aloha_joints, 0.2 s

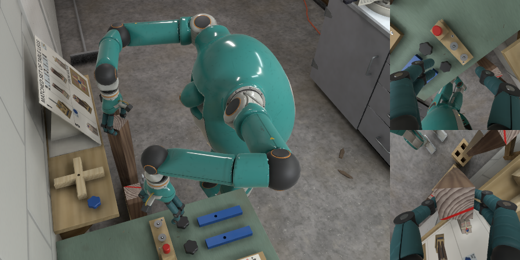R joints 98 37 -64 99 90 -99 32, 438 -13 969, 0 -1 -100, 63 77 -1, 53, tips 0 -35 145, 12 35 146, -12 35 147. L joints 59 113 -41 121 -70 82 -10, 348 412 1005, 0 0 -100, 76 -65 0, 75, tips 0 47 145, 12 -45 147, -12 -45 147. Torso joints 456. Base. Camera 389 1019 1966, -16 -67 -72, -97 24 -1
[1.028, 1.973, -0.720, 2.118, -1.228, 1.427, -0.174, 0.59, 0.000, 0.047, 0.145, 0.012, -0.045, 0.147, -0.012, -0.045, 0.147, 1.705, 0.638, -1.111, 1.727, 1.563, -1.730, 0.556, 0.42, 0.000, -0.035, 0.145, 0.012, 0.035, 0.146, -0.012, 0.035, 0.147, 0.456, 0.000, 0.000, 0.000]

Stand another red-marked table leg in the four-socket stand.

[1.026, 1.975, -0.722, 2.120, -1.228, 1.423, -0.175, 0.60, 0.000, 0.047, 0.145, 0.012, -0.046, 0.147, -0.012, -0.045, 0.147, 1.722, 0.601, -1.116, 1.706, 1.562, -1.731, 0.314, 0.31, 0.000, -0.002, 0.133, 0.012, 0.007, 0.139, -0.012, 0.007, 0.139, 0.456, 0.000, 0.000, 0.000]
